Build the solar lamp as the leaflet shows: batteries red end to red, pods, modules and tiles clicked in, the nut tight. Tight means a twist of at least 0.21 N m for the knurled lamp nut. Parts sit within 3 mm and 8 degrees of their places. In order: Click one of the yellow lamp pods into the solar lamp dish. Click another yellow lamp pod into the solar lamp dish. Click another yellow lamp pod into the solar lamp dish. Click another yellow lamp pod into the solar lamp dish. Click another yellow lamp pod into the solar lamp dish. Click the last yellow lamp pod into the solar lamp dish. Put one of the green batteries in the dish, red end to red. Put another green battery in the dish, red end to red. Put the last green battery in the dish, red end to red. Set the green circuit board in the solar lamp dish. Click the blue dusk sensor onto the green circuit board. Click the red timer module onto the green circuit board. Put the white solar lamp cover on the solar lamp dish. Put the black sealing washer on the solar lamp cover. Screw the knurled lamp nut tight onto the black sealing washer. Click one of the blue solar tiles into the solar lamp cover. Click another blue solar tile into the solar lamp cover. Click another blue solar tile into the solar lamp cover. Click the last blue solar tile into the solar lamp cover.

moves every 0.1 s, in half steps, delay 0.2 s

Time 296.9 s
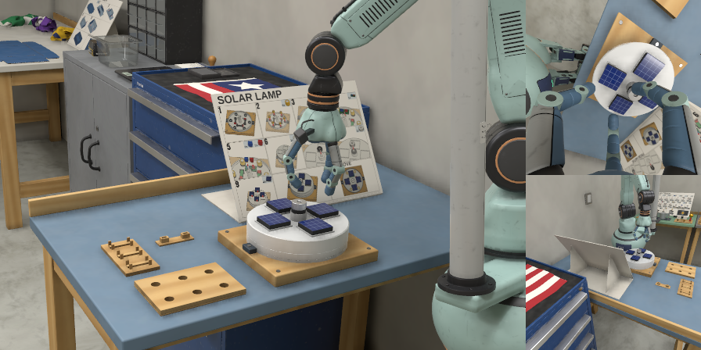C520 R533623576500600500448500585060t500462647i533519646m467519646e599506564

hold
hold
hold
hold
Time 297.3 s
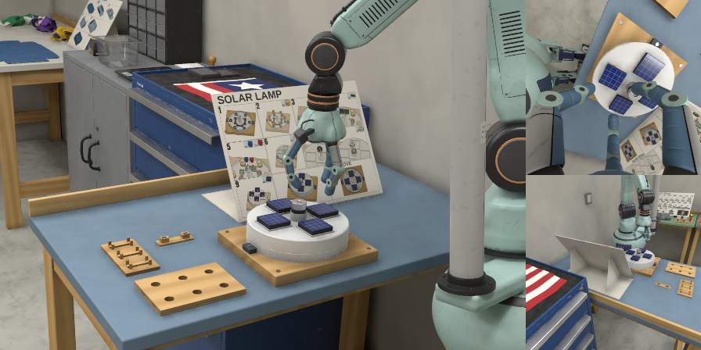C520 R533623576500600500448500585060t500462647i533519646m467519646e599506564

done
